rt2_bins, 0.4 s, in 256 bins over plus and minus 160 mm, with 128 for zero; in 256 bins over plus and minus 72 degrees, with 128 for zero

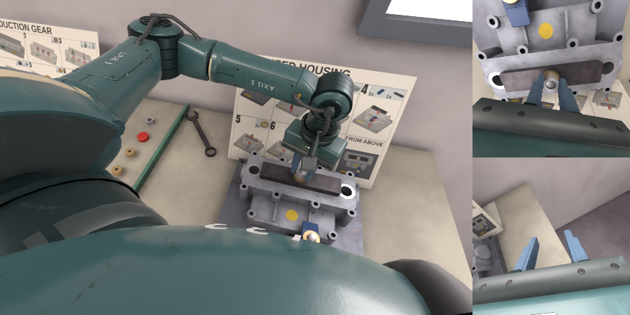R 452 -296 1054, 70 7 -71, 9 -100 -1, 47. L 421 114 980, 0 0 -100, -3 100 0, 25. Base. Head 38 52. Camera 88 47 1419, 49 38 -79, 62 -79 0

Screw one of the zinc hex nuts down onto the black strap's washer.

0 128 128 128 128 128 128 147 129 128 128 128 128 128 203 128 128 128 128 128
